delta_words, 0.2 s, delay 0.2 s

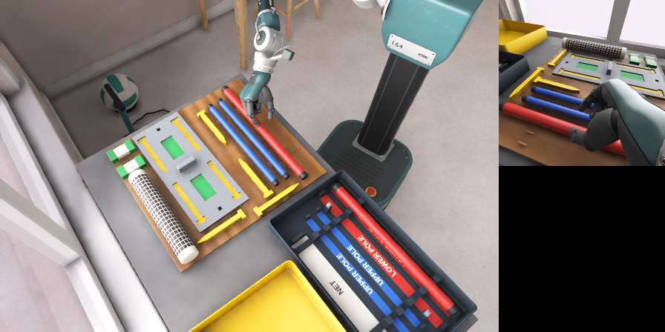R 16 924 688, 28 83 -49, -81 -7 -59, 18, tips 15 24 124, 15 70 126, 7 43 74, -10 40 66, -22 39 59. Base. Camera 1005, -2 87 50, 100 3 0

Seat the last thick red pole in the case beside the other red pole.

R left 7 down 20 away 8 open 1t500500500i500499500m500500500r500500500l500500499 B500500500
